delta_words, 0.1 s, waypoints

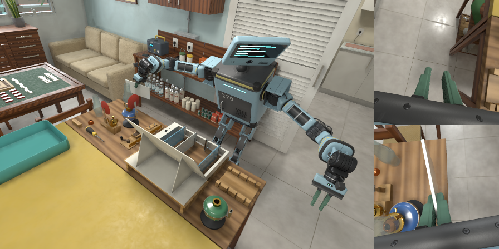R -325 704 1401, -41 88 23, 47 -1 88, 5. L 602 750 499, -28 89 -36, -78 1 63, 22. Base. Camera 942, 4 59 80, 100 -7 0

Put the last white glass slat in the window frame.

R right 45 up 3 near 26 ccw 6 close 5 L down 1 tipaway 1 B500499500
